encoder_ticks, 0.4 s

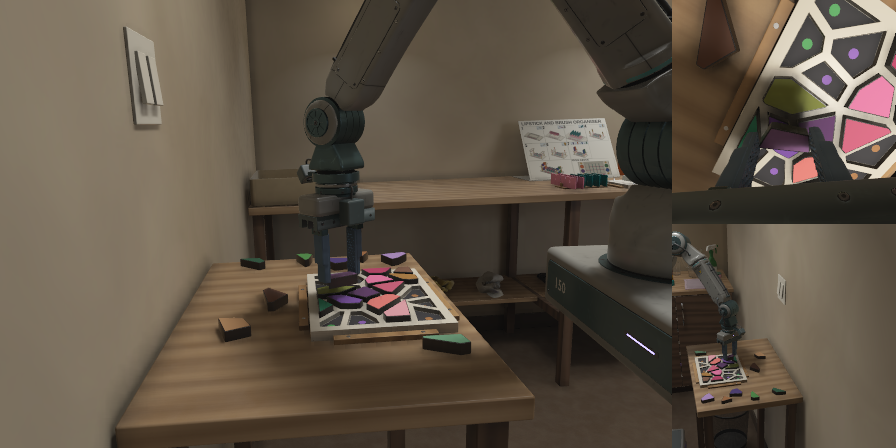R joints -14 34 -34 116 30 38 11, 496 -102 65, 0 0 -100, -78 -63 0, 47. Torso joints 496. Base. Camera 494 641 288, 1 -98 -20, -100 0 -3
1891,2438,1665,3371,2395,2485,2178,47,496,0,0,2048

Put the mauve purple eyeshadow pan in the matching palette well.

1943,2486,1608,3348,2475,2507,2348,41,496,0,0,2048
